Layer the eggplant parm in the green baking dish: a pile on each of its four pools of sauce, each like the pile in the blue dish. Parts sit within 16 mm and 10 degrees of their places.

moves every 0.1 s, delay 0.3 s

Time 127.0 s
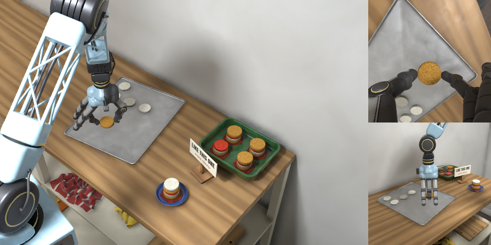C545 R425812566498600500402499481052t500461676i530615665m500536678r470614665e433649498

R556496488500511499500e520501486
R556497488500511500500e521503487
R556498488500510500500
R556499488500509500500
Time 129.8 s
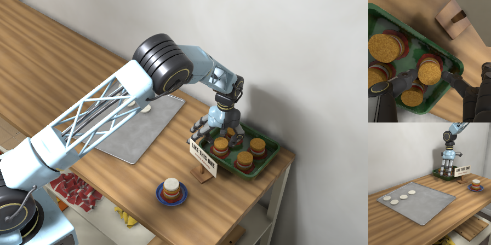C545 R531818546499600500402499518052t500461676i530615665m500536678r470614666e482674473

R500499500t500494500i500503497m500506500r500504497
R500494500t500495500i500506495r500507495
R500487500t500501500i500510492m500500501r500510492
R493482505t500506500m500494500
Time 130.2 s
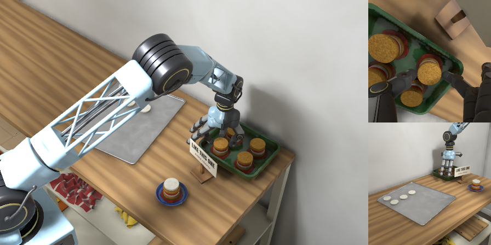C545 R531818546499600500402499518056t500459676i530615665m500538678r470614666e482674473

R483481512500499500500t500510500m500490500
R471484523500498500500t500501500m500498500
R461487531500498500500t500505499i500498501m500494499r500498502
R455492535499498500500t500502500i500500499m500498500r500501500
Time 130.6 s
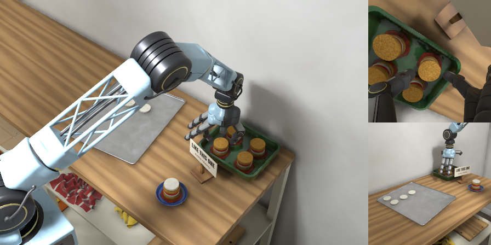C545 R530814546499600501402499518060t500457676i530624658m500540678r470623659e481671473

R454495537500497500500t500505500i500501499m500496500
R454498537500497500500t500500501m500500501
R454499536500497500500t500504499i500498502m500494499r500499501
R453500536500497501500t500502500i500500501m500499500r500501499
